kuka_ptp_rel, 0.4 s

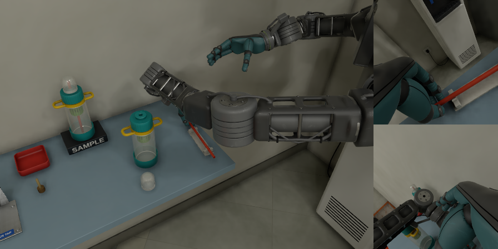R joints 58 42 -63 136 21 -58 132, 456 50 256, 18 92 -35, 98 -20 -1, 96, tips 15 -12 123, 21 106 124, 4 106 125, -13 106 121. L joints 83 22 -97 58 127 -85 -101, 559 97 25, -2 1 -100, 68 74 0, 4, tips 15 -37 124, 23 -56 125, 7 -56 125, -10 -40 62. Torso joints 256. Base. Camera 231 874 727, 31 -70 -65, -92 -40 0

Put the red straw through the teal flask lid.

R: PTP_REL {A1 0.11, A2 -0.01, A3 0.07, A4 0.05, A5 0.17, A6 -0.11, A7 -0.02}
L: PTP_REL {A1 6.88, A2 2.46, A3 1.37, A4 4.60, A5 2.83, A6 -3.36, A7 5.12}
L: GRIP(0.0)
L: SET_ring({ring_x 0.0, ring_y -1.1, ring_z -2.4})
SET_torso({t1 -1.0})
